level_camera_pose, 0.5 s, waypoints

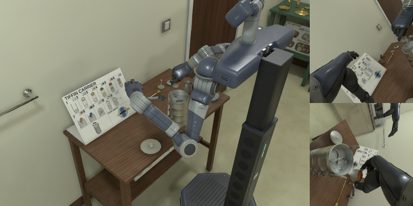R 118 966 1428, -34 84 42, -77 1 -64, 24, tips 15 19 124, 15 71 125, 6 45 63, -10 43 56, -22 42 51. L -89 899 1187, -11 87 49, 19 50 -85, 96, tips 15 28 114, 21 -121 115, 4 -122 116, -13 -122 112, -28 -118 91. Base. Camera 1255, 0 62 79, 100 0 0
R529742607466584542423501436024t500500500i500500500m500500500r500500500l500500500 L478725547489587549519550415096t500500500i500500500m500500500r500500500l500500500 B500500500

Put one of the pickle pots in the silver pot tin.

R528747596461584537431500428009t501512498i501489498l500499501 Ll501500500
